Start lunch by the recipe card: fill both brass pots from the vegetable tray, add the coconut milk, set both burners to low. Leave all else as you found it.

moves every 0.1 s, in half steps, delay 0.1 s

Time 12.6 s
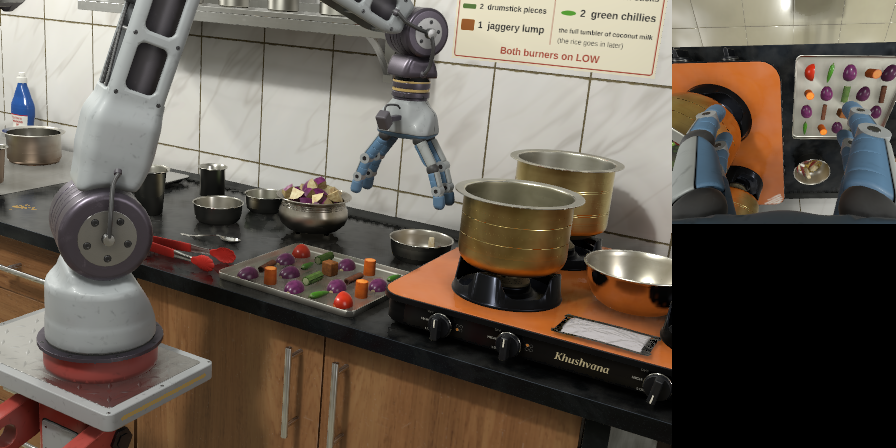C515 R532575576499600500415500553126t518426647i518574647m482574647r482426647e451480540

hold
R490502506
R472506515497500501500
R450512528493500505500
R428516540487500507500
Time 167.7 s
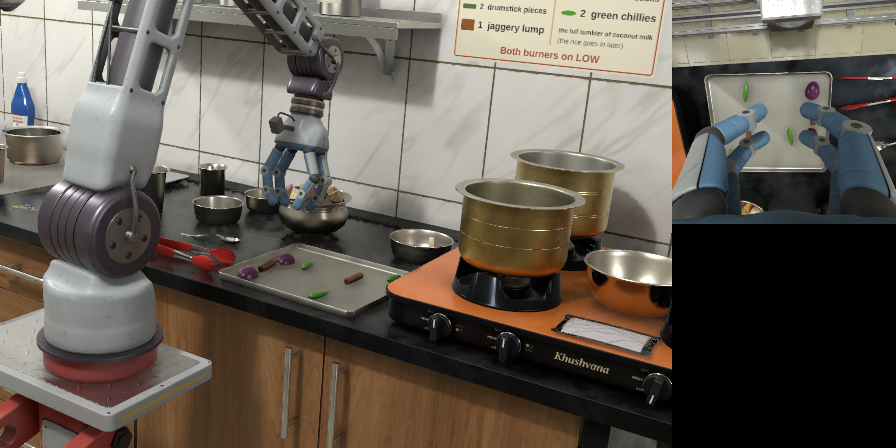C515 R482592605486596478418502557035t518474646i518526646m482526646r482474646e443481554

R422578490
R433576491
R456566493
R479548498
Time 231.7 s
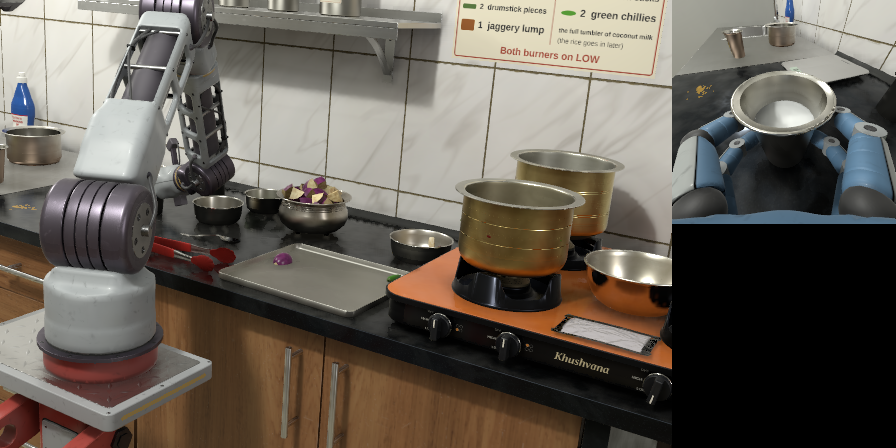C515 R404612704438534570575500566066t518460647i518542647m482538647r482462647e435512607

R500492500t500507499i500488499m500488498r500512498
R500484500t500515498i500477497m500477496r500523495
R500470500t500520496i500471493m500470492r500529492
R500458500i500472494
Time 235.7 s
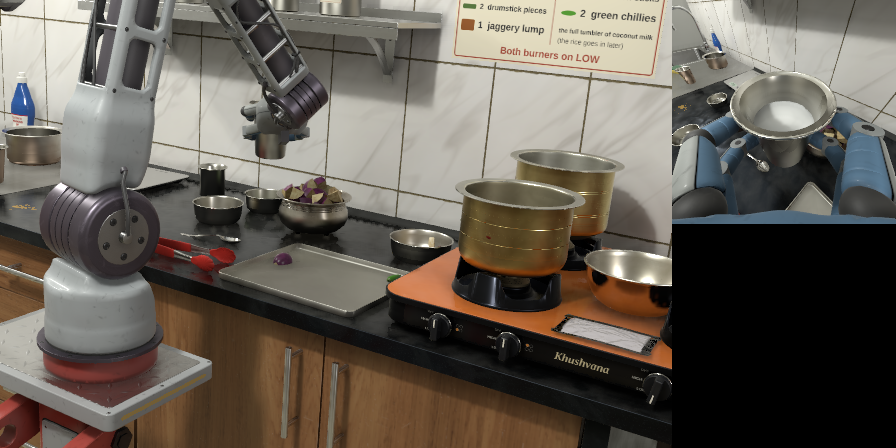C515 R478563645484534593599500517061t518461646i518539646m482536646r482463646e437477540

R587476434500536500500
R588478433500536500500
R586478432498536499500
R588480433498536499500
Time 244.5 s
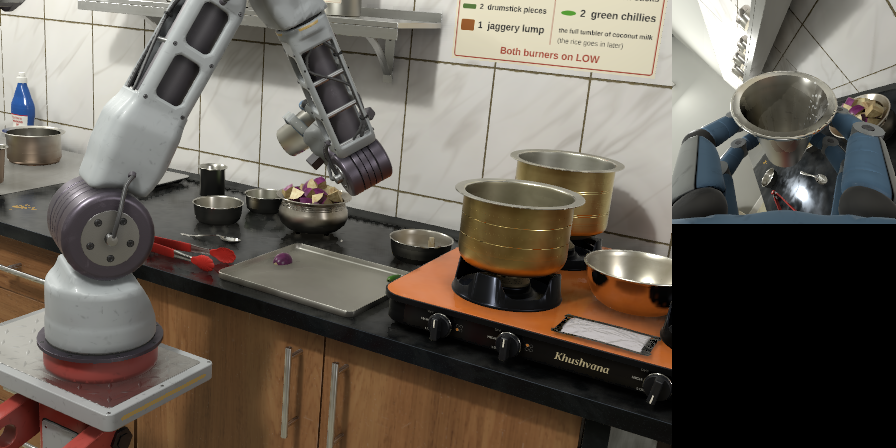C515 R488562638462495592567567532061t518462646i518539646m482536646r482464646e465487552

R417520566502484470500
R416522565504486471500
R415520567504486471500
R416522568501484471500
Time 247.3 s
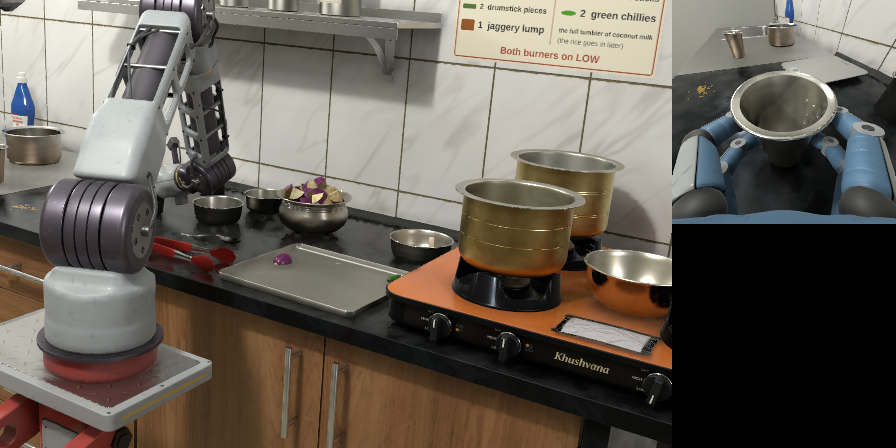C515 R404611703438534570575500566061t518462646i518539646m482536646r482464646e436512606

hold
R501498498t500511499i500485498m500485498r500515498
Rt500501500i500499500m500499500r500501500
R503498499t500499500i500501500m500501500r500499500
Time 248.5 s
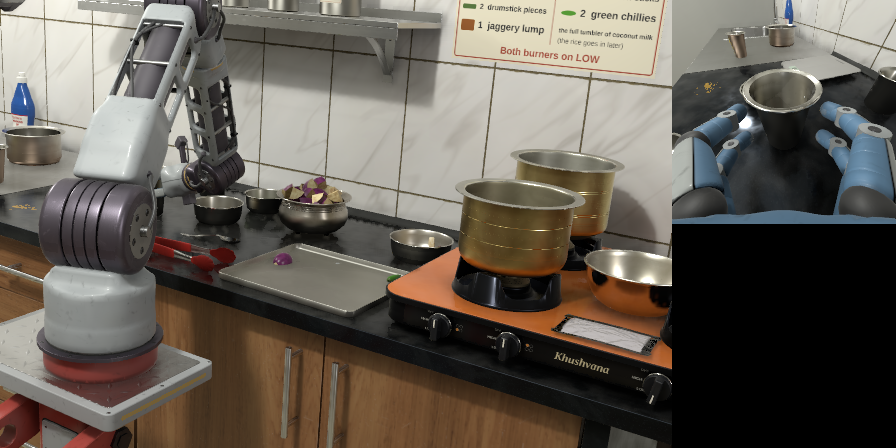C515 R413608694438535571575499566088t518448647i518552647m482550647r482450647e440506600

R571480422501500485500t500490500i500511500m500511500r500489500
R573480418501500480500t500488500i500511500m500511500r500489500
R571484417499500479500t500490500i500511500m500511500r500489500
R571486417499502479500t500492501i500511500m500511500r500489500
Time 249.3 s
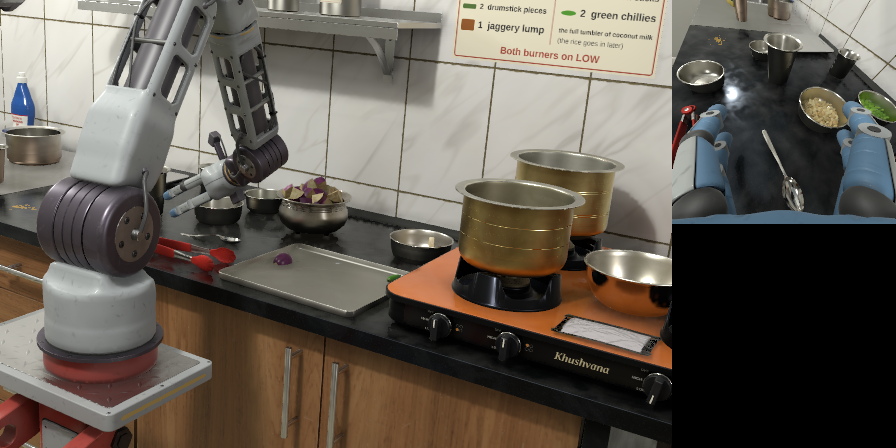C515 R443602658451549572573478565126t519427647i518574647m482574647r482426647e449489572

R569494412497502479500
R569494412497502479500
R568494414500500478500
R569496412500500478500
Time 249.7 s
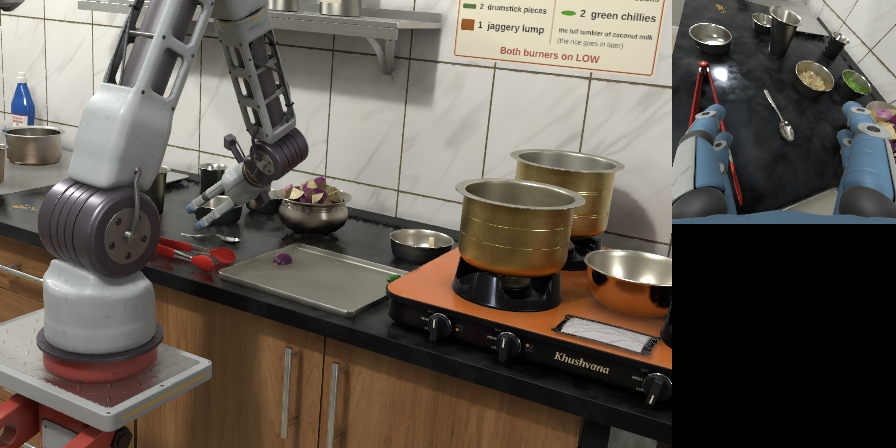C515 R458601640460556572569467564126t519426646i518574647m482574647r482426647e450484558

R568496411499502479500
R568498411499502479500
R568500411498500477500
R566500410498500477500
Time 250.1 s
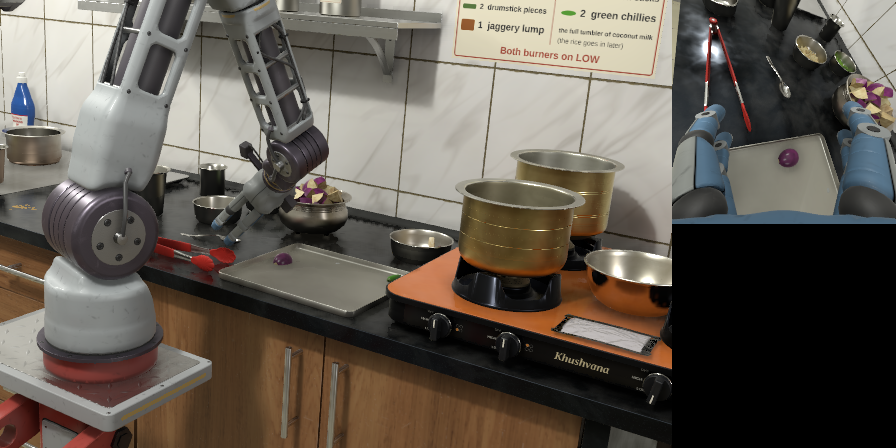C515 R472600620470562573564457563126t519426646i518574647m482574647r482426647e450481546

R566500410499502479500
R565502407499502479500
R565502407499502479500
R565504407497500479500
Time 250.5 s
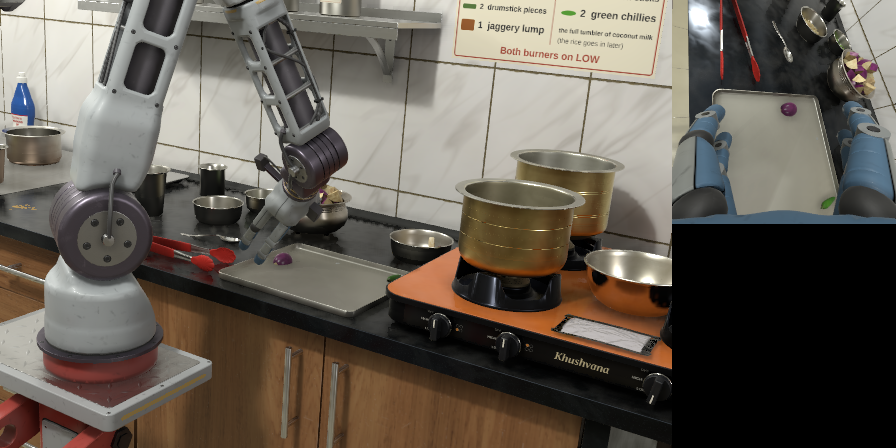C515 R485600601480565573557447563126t519426646i518574647m482574647r482426647e450480537

R565506407497500479500
R563506406500502478500
R563508406500502478500
R563510406497502479500
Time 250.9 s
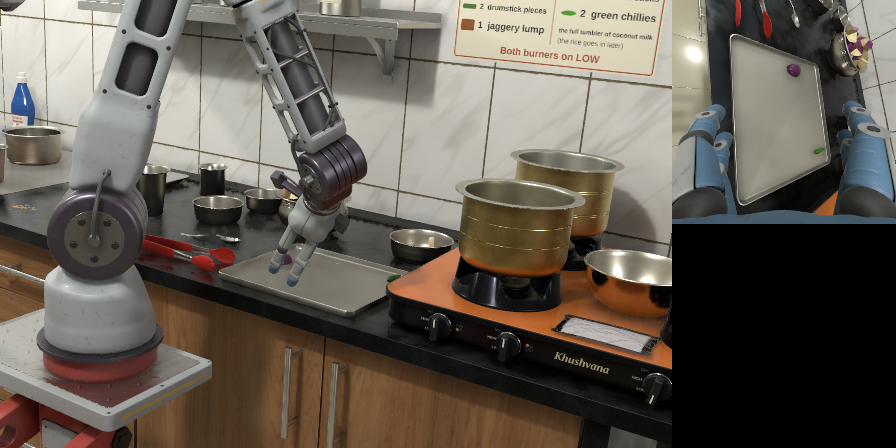C515 R498601581491567574549439562126t519426646i518574647m482574647r482426647e452480530

R563510406497502479500
R561510406499500479500
R561512406499500479500
R563514406500502478500
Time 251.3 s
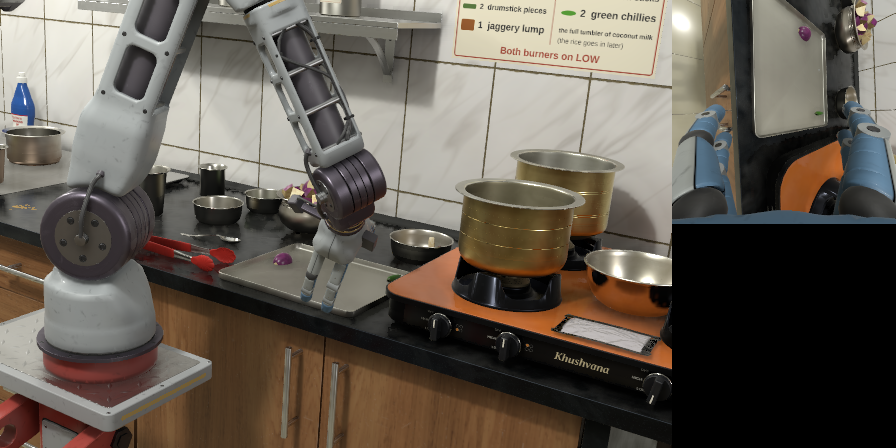C515 R511603561501568574540432562126t519426646i518574647m482574647r482426647e458482522

R561516406500502478500
R563516406497502479500
R562516408497502479500
R564520409499502479500
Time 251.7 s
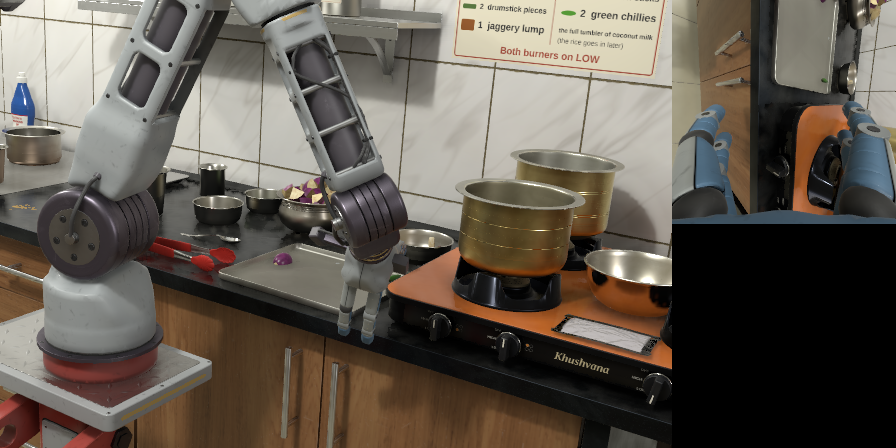C515 R524607541513567573529427562126t519426646i518574647m482574647r482426647e466486513

R565522412499502479500
R564522423500502482500
R562520435500500487500
R553518457499500493500
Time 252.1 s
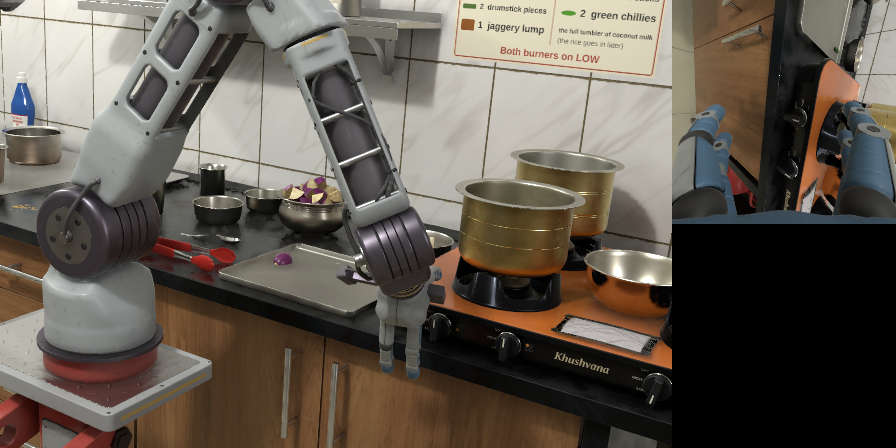C515 R538611524521564574520423561126t519426646i518574647m482574647r482426647e476493502

R539512475
R521506490
hold
hold
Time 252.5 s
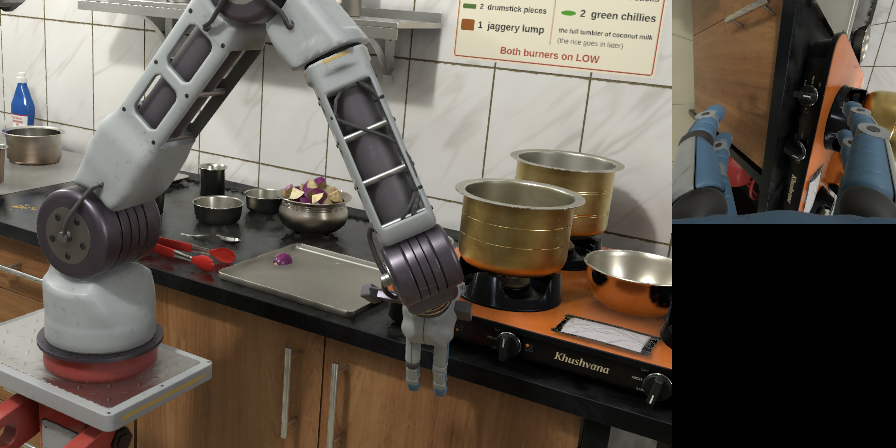C515 R543613521522564573519423561126t519426646i518574647m482574647r482426647e479496500

hold
hold
Rt500502501i500499500m500499500r500501500
Rt500520508i500491504m500490504r500511504
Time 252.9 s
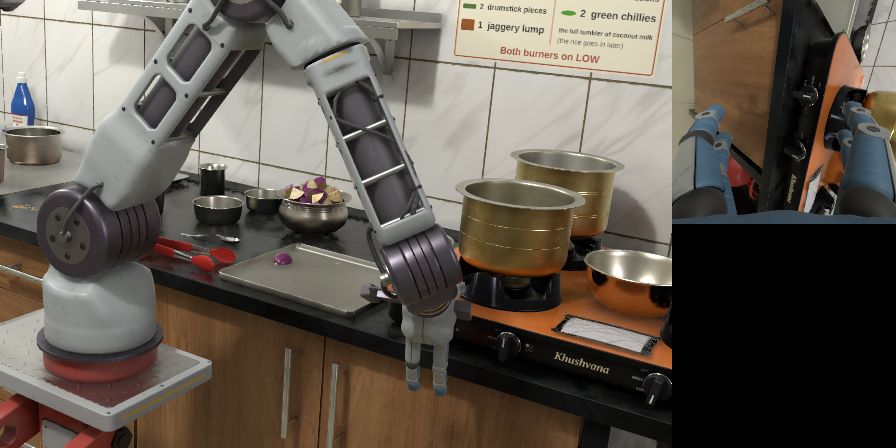C515 R543613521522564573519423561126t519426647i518574647m482574647r482426647e479496500

Rt500553510i500468509m500468509r500529509
Rt500582500i500446509m500454510r500551509
Rt500594476i500447505m500447505r500549506
Rt500564474i500465501m500464501r500533501
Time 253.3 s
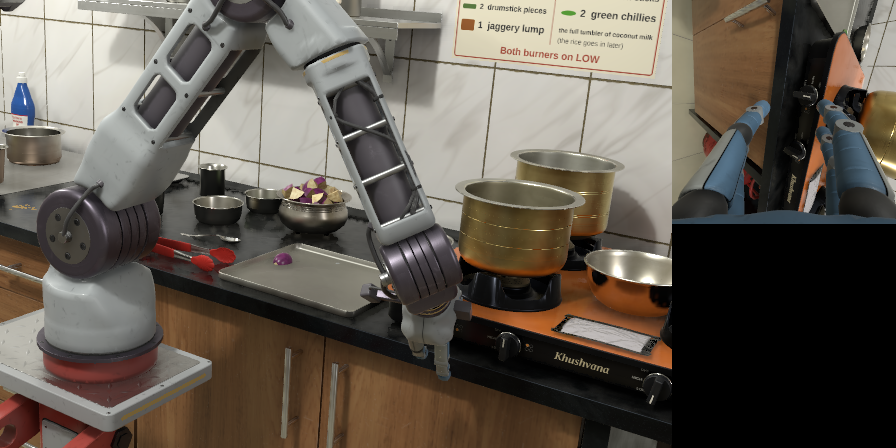C515 R543613521522564573519423561005t519508651i518529657m482533657r482468657e479496500

Rt500532481i500485499m500480499
Rt500511493r500506499
Rt497508494i500478495m500495496r500506496
Rt490496499i500474483m500492483r500509483
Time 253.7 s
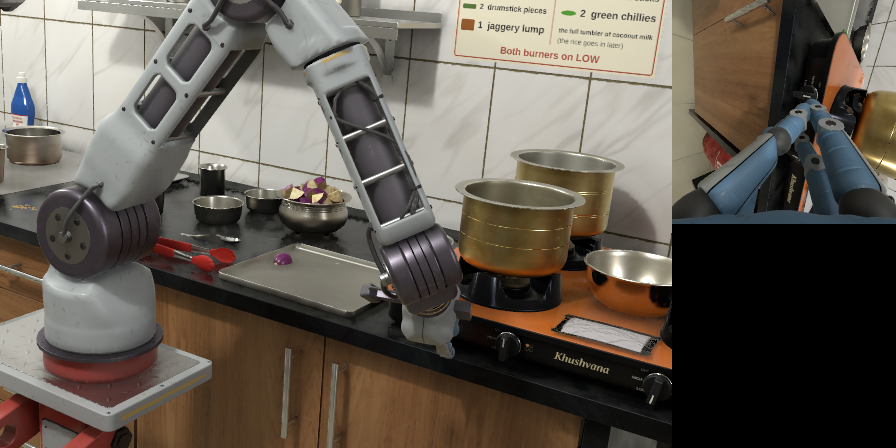C515 R543613521522564573519423561000t518521645i518530657m482512656r482485656e479496500

Rt485484500i500479464m500496464r500510465
Rt485480500i500485455m500503458r500502460
Rt492482502i500491465m500503471r500496471
Rt496490501i500503482m500503484r500495483
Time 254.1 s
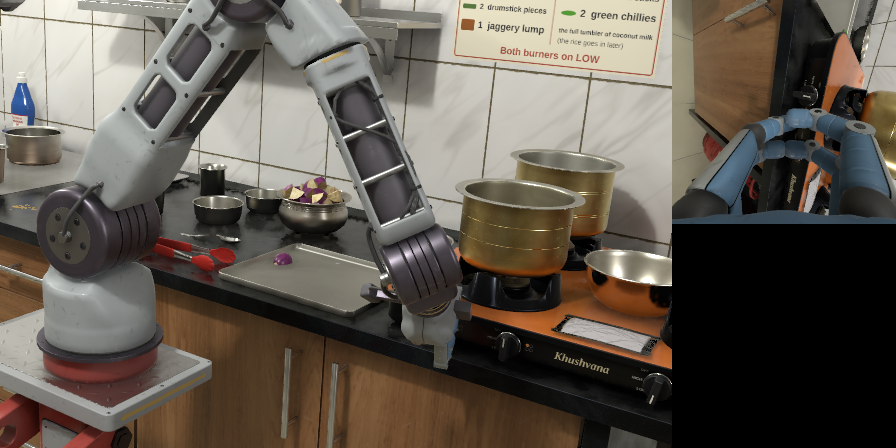C515 R543613521522564573519423561000t502502645i518510615m482509615r482493615e479496500

Rm500503495r500496494
Rt499500500i500501497m500502497r500498496
Rt500500501
Rt500500501r500499499
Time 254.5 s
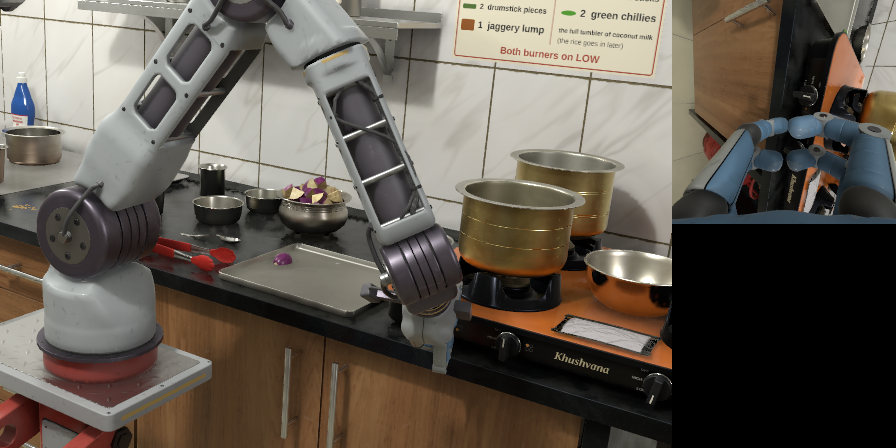C515 R543613521522564573519423561000t500499646i518512610m482511609r482490608e479496500

R502504510t500501500i500499499
R506512532
R511518553t500501500
R519516564
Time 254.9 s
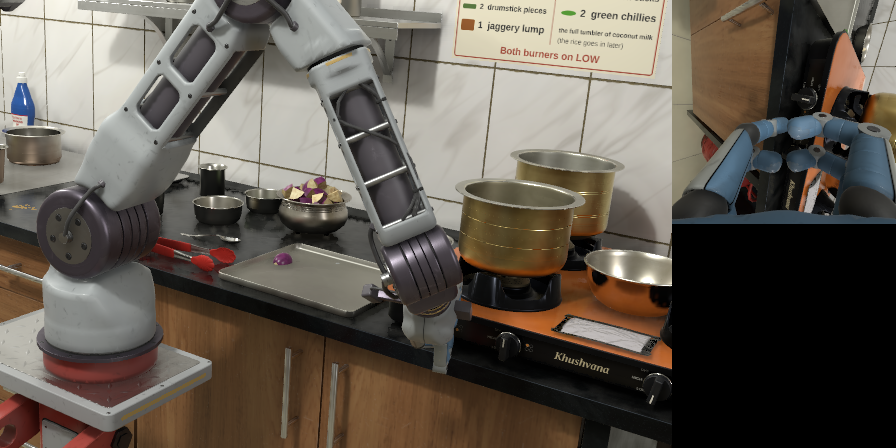C515 R544615527522564573519424562000t500500646i518512609m482511609r482489608e481496502

R523510561
R523504548
R514498530
R503492517
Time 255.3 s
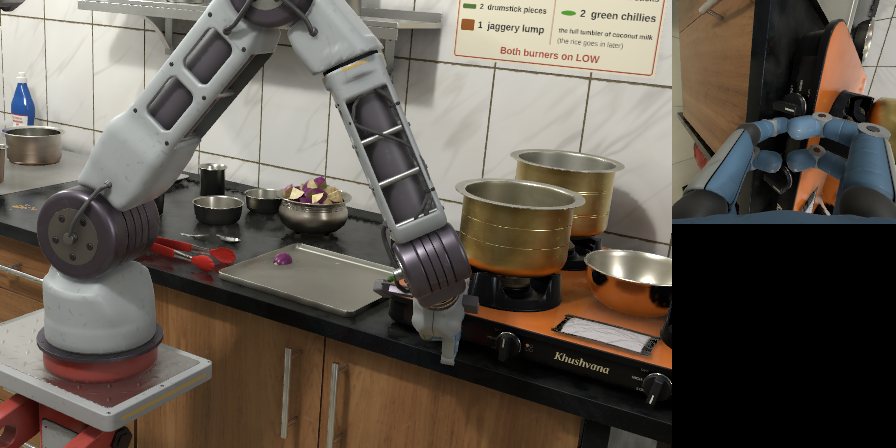C515 R549616537522565573519424562000t500500647i518511609m482511609r482489608e484497508

R493486510
R487486507
R485490508
R483494512
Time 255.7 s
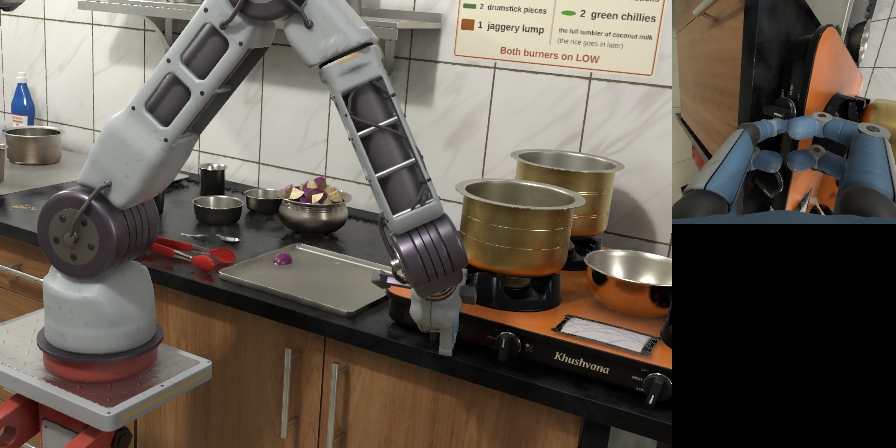C515 R547614539523565573519424562000t500499647i518511609m482511609r482489608e481495509

R481498511t501502500
R481504511
R484510510
R486514511
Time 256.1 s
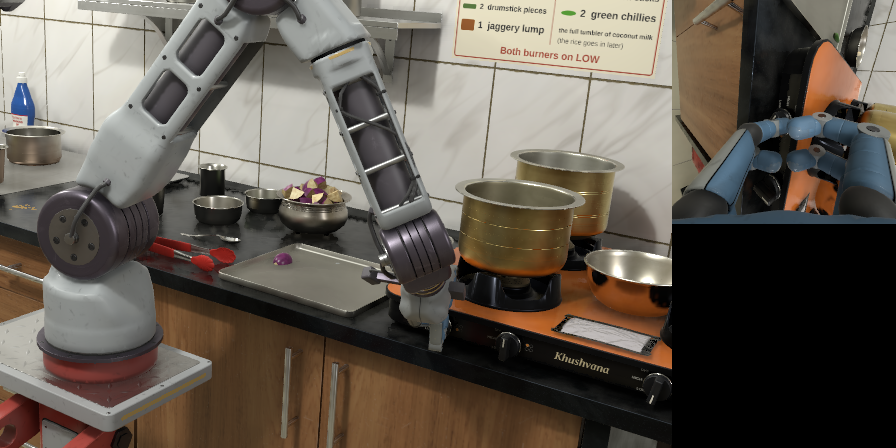C515 R543614541523564573519424562000t500503646i518511609m482511609r482489608e480494510

R487516507
R493518505t501497501
R496520503t500496502
R500522500t500495502
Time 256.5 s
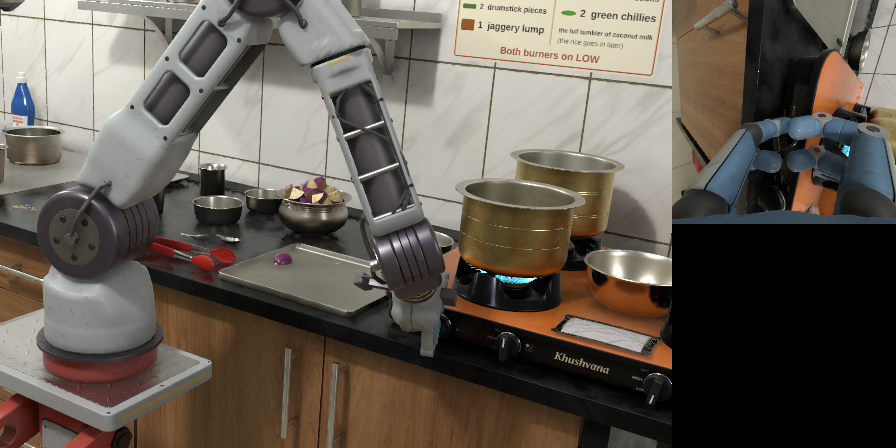C515 R541618543522564573519424562000t501504645i518511609m482511609r482489608e482495510

R504522497t500494503
R509520496t499494502
R510514494t499495502
Rt499496501
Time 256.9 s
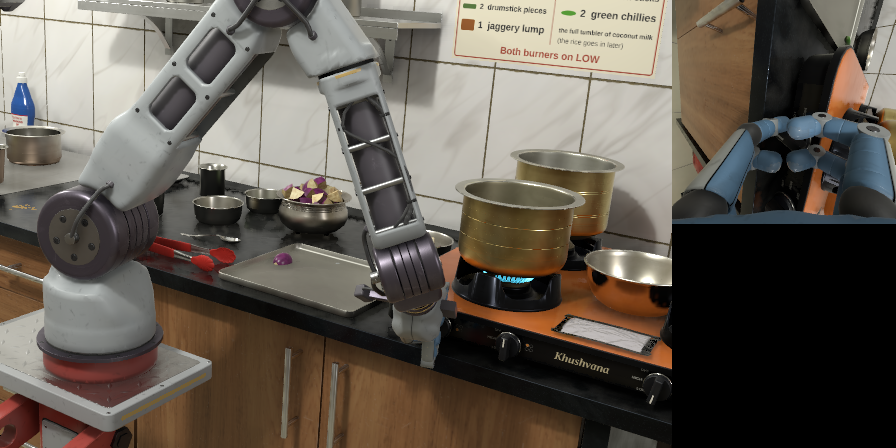C515 R542621542522564573519423561000t502501647i518511609m482511608r482489608e485498509

R500500496
R492494494t498494501
R489490481t497494501
R492492462
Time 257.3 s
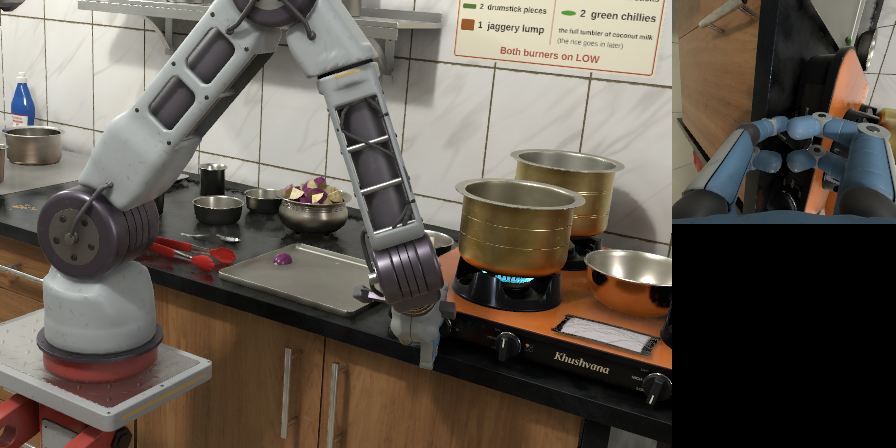C515 R541620540522564573519424562000t501497648i518511609m482511609r482489608e484497508

R507494445t498498500
R531492435t500503499
R554492433t501504499
R569492439
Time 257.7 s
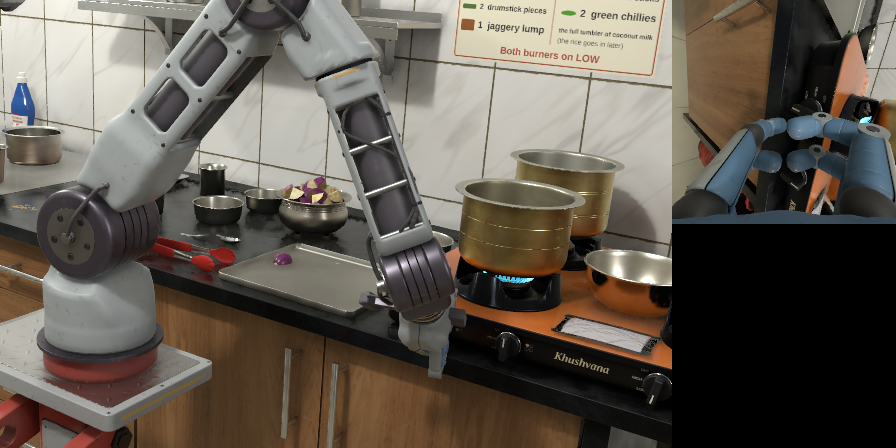C515 R546619527522564573519423561000t499498647i518511609m482511609r482489608e485499502

R577490449t501502500
R583490461
R580492475t500501500
R571494498
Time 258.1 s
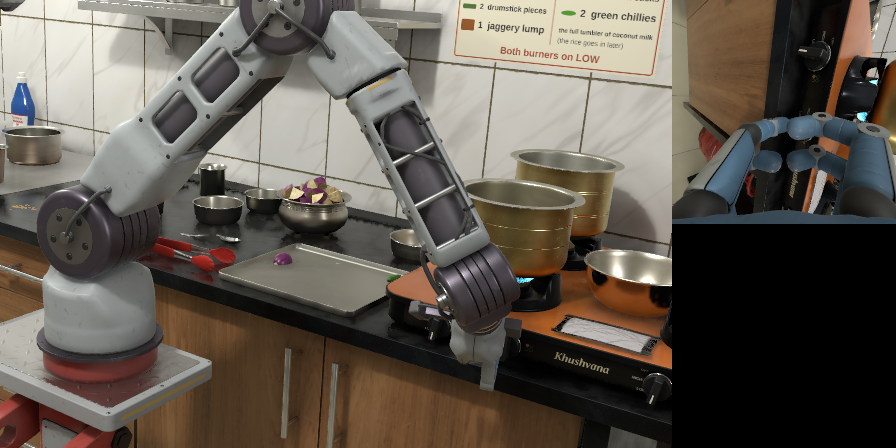C515 R563617519522564573519424562000t500500647i518511609m482511609r482489608e491506498

R557496516
R538498526
R518496522501502498500
R503490515
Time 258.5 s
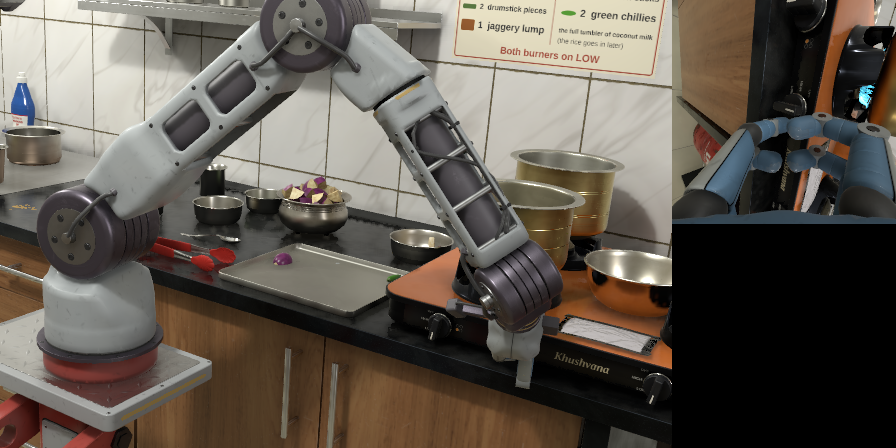C515 R572616523522564573519423561000t500500647i518511609m482511609r482489608e495509500

R494486508
R487488507
R484490510
R481494511
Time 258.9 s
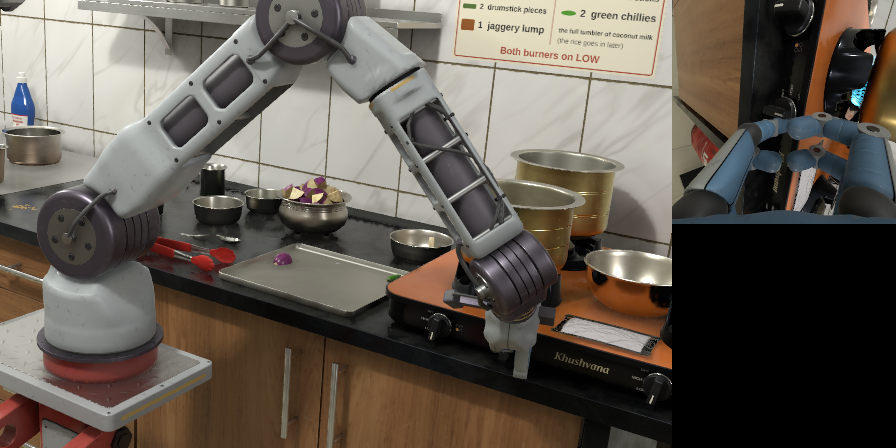C515 R570614524523564573519423561000t499499647i518511609m482511609r482489608e493506502

R481498511
R483504512t501501499
R484508510
R484514510
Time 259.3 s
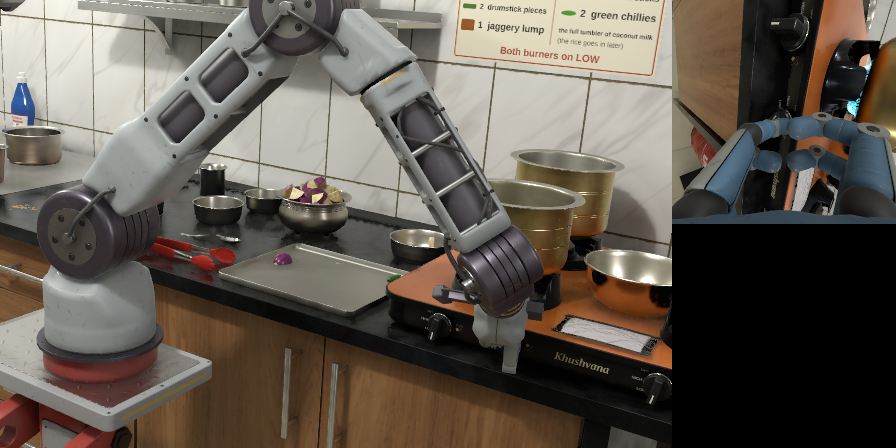C515 R566614527523564573519423561000t500503645i518511609m482511609r482489608e491504503

R489516508t501497502
R493520505t501496502
R496522503
R500522500t500495502
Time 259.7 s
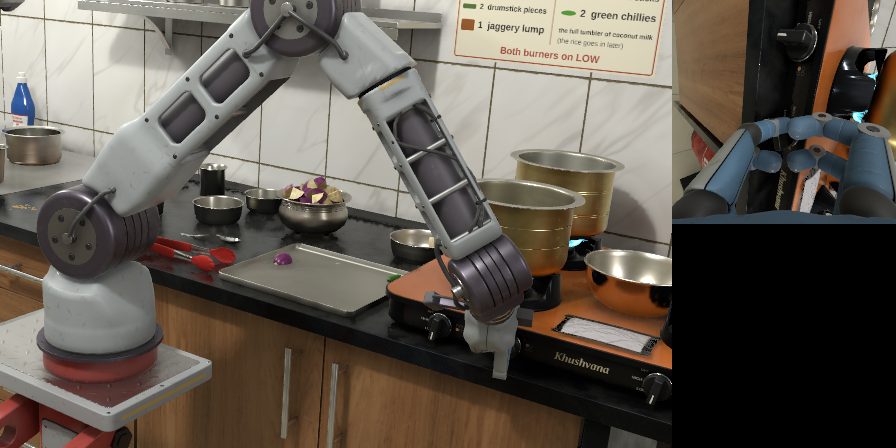C515 R564618528523564573519423561000t501503645i518511609m482511609r482489608e492505502

R505520498
R509518496
R509514496t499495502
R504508496
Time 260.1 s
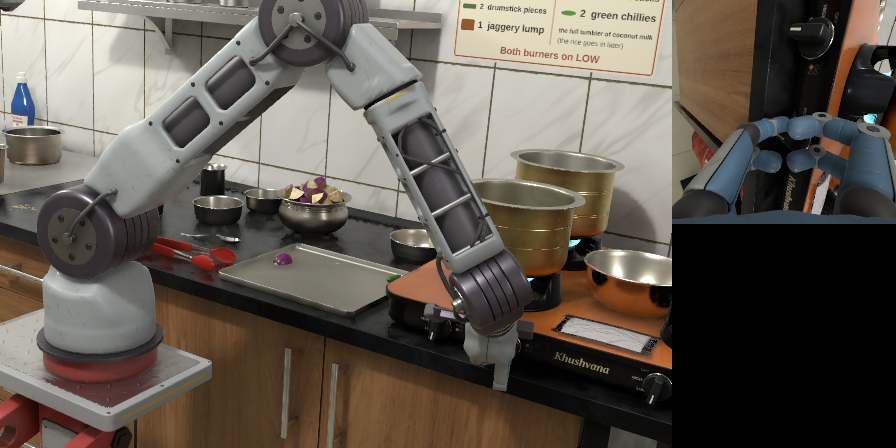C515 R565621527523564573519423561000t502501646i518511609m482511609r482489608e495508502

R500500496t498495502
R492494494
R488490492t497494502
R492492494
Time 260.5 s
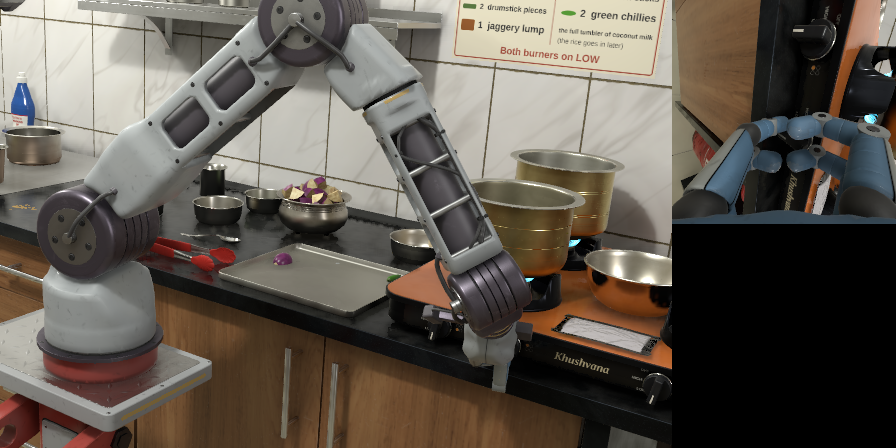C515 R564620526523564573519423561000t500497648i518511609m482511609r482489608e494507501

hold
Rt499499500
hold
Rt499500500
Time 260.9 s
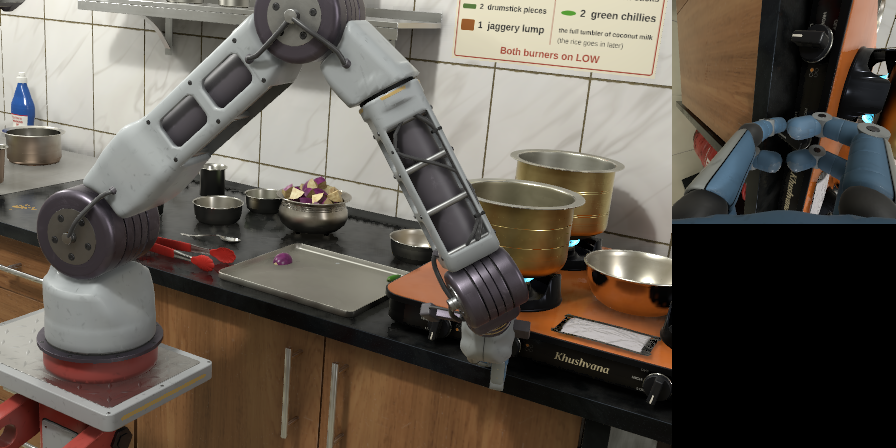C515 R564620526523564573519423561000t499496649i518511609m482511609r482489608e493506501

R496500491t500501499
R488498478t500502499
R477492461t500502499
R468486448t501501500
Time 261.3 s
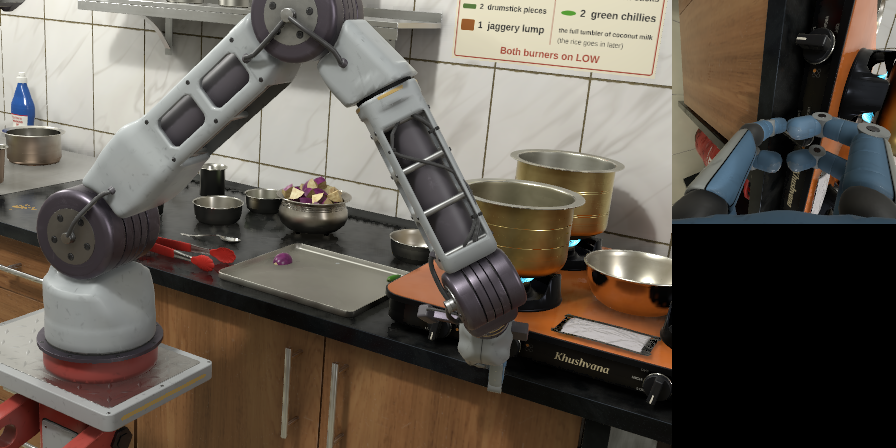C515 R561619522523564573519423561000t499497648i518511609m482511609r482489608e491506499

R467474441
R470462444
R476460454t500502499
R484466469t500502499
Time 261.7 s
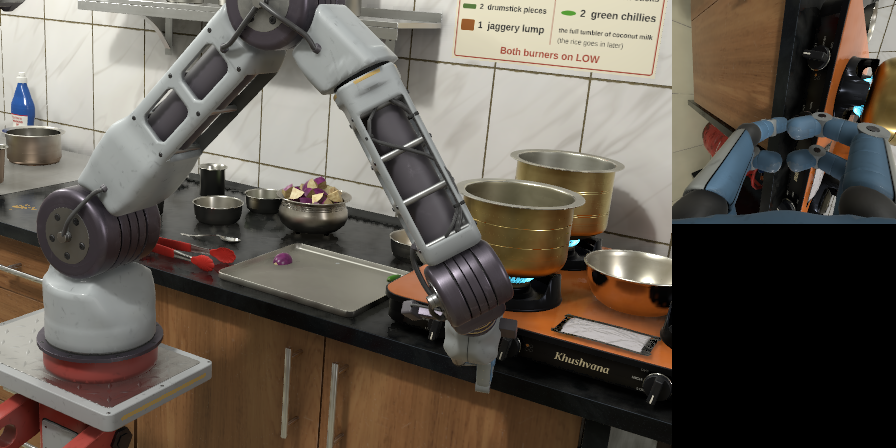C515 R555612510523564573519423561000t500498648i518511609m482511609r482489608e484502494

R492478485
R496490494
hold
hold
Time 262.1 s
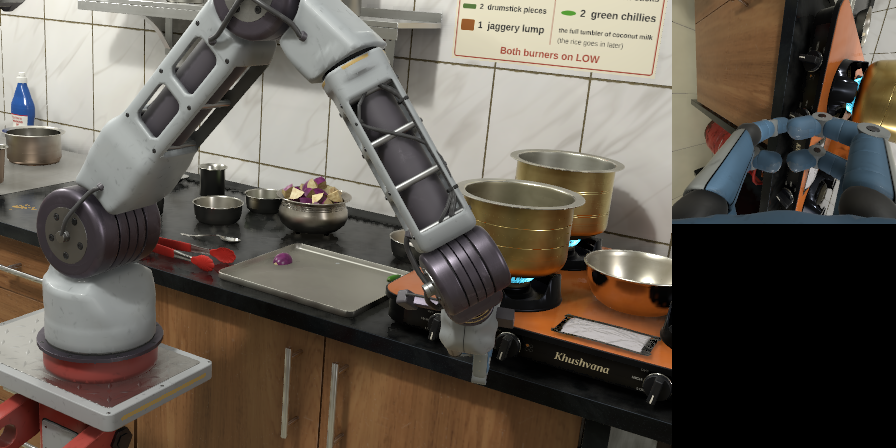C515 R554609508523564573519423561000t500500647i518511609m482511609r482489608e482500494

hold
hold
Rt502493503i500502508m500502508r500498508
Rt505471507i500515527m500516527r500485527
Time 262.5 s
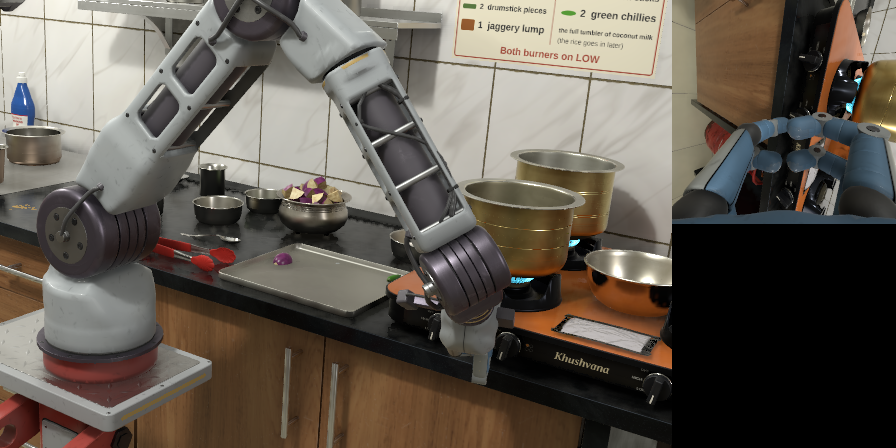C515 R554609508523564573519423561000t500498647i518512610m482511610r482489610e482500494

Rt513447505i500541537m500542537r500459538
Rt514443499i500557528m500557528r500443529
Rt510457494i500544512m500544512r500456512
Rt506475493i500523501m500523501r500476500
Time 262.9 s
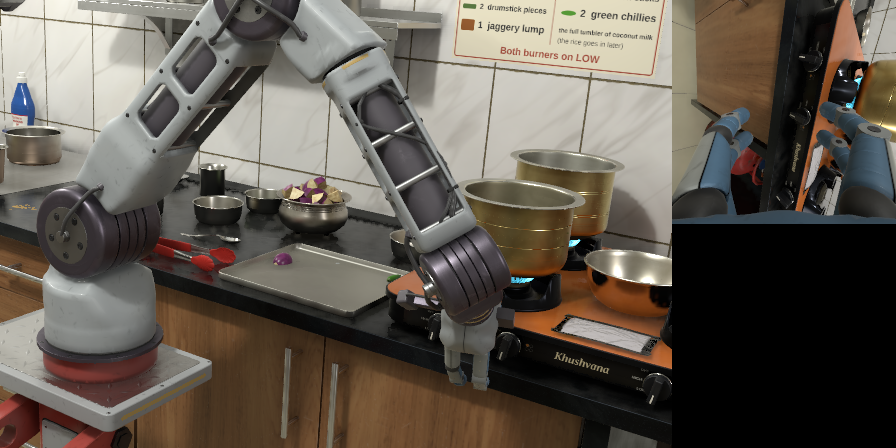C515 R554609508523564573519423561111t514437651i518564648m482564648r482436648e482500494

Rt504489496i500510498m500510498r500490498
Rt503495498i500505499m500505499
hold
hold
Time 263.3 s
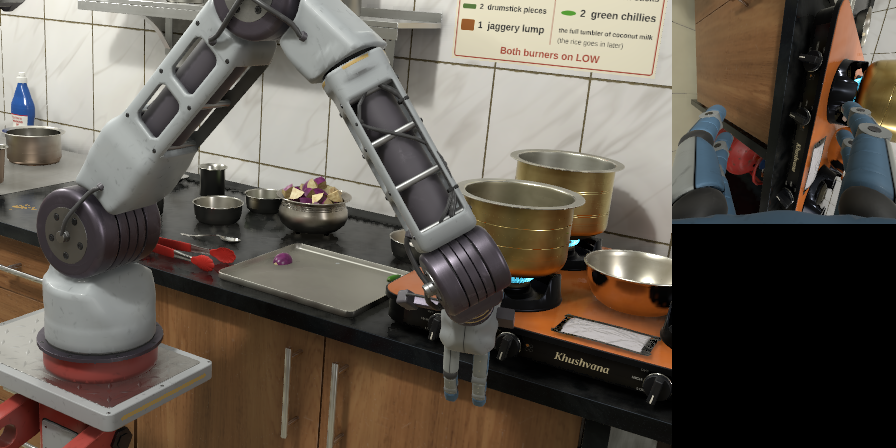C515 R554609508523564573519423561126t518426647i518574647m482574646r482426647e482500494

hold
hold
hold
hold
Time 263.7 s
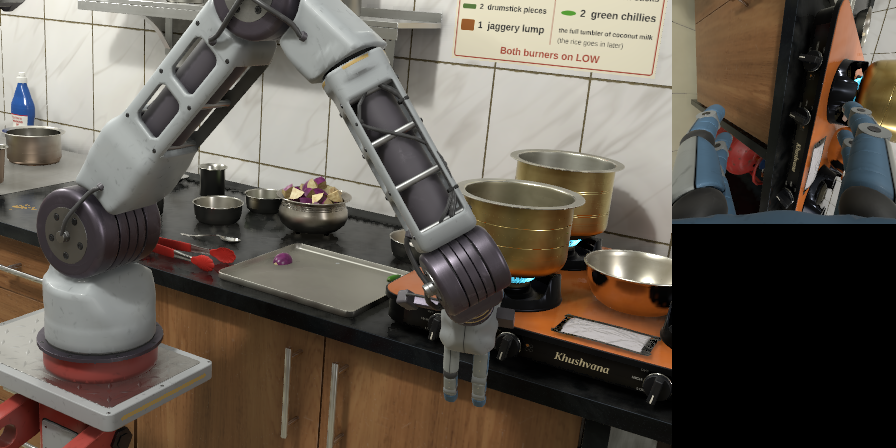C515 R554609508523564573519423561126t519426647i518574647m482574646r482426647e482500494

hold
hold
hold
hold
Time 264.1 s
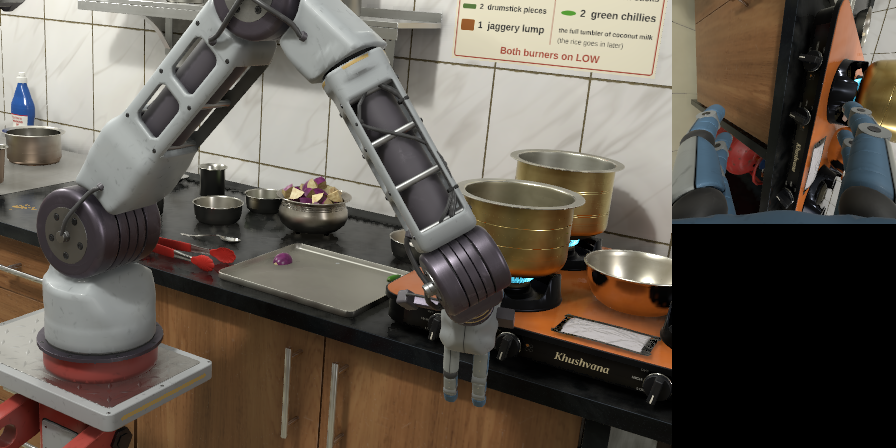C515 R554609508523564573519423561126t519426647i518574647m482574646r482426647e482500494

hold
hold
hold
hold
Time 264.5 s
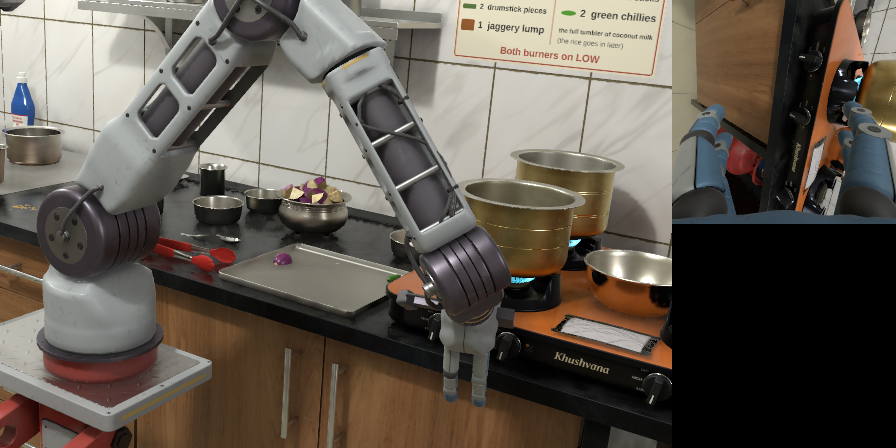C515 R554609508523564573519423561126t519426647i518574647m482574646r482426647e482500494

hold
hold
